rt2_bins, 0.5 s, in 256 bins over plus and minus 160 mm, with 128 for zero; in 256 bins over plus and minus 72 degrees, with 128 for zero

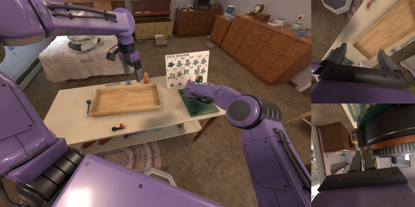R 688 -201 950, 43 -75 -50, 87 50 -1, 14. L 509 269 1150, 0 0 -100, 45 89 0, 94. Base. Head 18 52. Camera 122 23 1476, 59 19 -79, 30 -95 0

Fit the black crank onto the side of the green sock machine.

0 119 140 137 128 128 128 217 116 141 111 123 132 145 106 128 128 128 128 128
